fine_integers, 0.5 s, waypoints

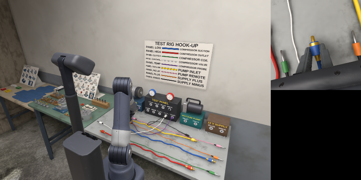R 391 234 855, 1 50 -86, 100 -3 0, 19. Base. Camera -466 -441 1643, 77 49 -41, 52 -85 -3
39086,23436,85534,-19535,-19005,-5268,1936,0,0,0

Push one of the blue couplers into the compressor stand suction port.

41458,27227,92534,-22811,-15749,-6202,42,-4,-9,4
